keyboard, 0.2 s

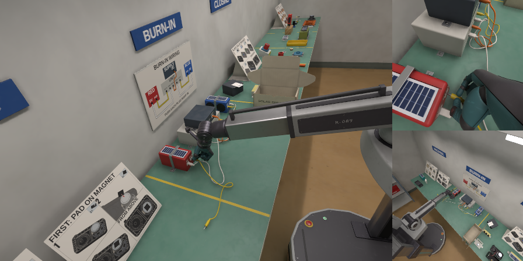R -113 745 782, -57 79 -21, 45 52 73, 0, tips 18 37 105, 20 56 103, 7 32 69, -8 29 64, -18 31 56. Base. Camera 785, -9 58 81, 99 15 0

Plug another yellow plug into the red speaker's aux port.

> a3 w1
